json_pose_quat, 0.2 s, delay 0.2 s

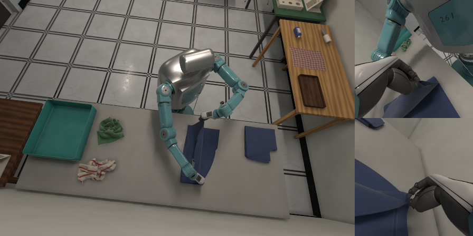R 693 -377 885, 0 0 -100, 95 30 0, 0, tips 17 42 123, 28 54 124, 4 58 125. L 382 -86 1029, 0 0 -100, 60 80 0, 0, tips 13 -44 121, 21 -53 124, 5 -56 125. Base. Camera 597 -594 2195, -27 28 -92, 61 79 6
{"right": {"position": [0.693, -0.377, 0.885], "rotation": [0.000, -0.590, -0.807, 0.003], "gripper": 0.000, "thumb": [0.017, 0.042, 0.123], "index": [0.028, 0.054, 0.124], "middle": [0.004, 0.058, 0.125]}, "left": {"position": [0.382, -0.086, 1.029], "rotation": [0.001, 0.315, 0.949, 0.001], "gripper": 0.000, "thumb": [0.013, -0.044, 0.121], "index": [0.021, -0.053, 0.124], "middle": [0.005, -0.056, 0.125]}, "base": [0.000, 0.000, 0.000]}

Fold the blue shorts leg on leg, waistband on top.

{"right": {"position": [0.685, -0.386, 0.885], "rotation": [0.001, -0.590, -0.808, 0.002], "thumb": [0.019, 0.068, 0.110], "index": [0.020, 0.038, 0.117], "middle": [0.004, 0.049, 0.120]}, "left": {"position": [0.374, -0.095, 1.029], "thumb": [0.019, -0.066, 0.110], "index": [0.020, -0.036, 0.116], "middle": [0.005, -0.045, 0.120]}, "base": [0.007, 0.007, 0.000]}
